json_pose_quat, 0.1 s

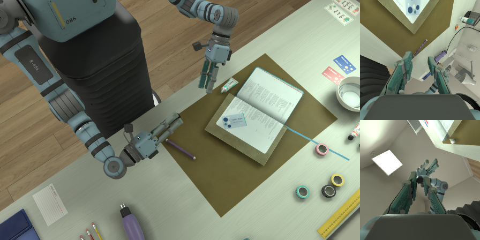R 489 42 210, -6 100 6, -65 0 -76, 16. L 447 220 178, 37 -58 -73, 75 -27 60, 38. Camera 826 -178 1084, -34 25 -91, 61 79 -1
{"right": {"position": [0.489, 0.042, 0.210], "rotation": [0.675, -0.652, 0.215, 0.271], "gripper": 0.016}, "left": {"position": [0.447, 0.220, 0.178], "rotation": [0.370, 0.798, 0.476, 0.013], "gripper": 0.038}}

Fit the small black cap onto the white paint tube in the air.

{"right": {"position": [0.495, 0.037, 0.199], "rotation": [0.657, -0.692, 0.195, 0.226], "gripper": 0.012}, "left": {"position": [0.442, 0.241, 0.160], "rotation": [0.322, 0.779, 0.538, 0.030]}}
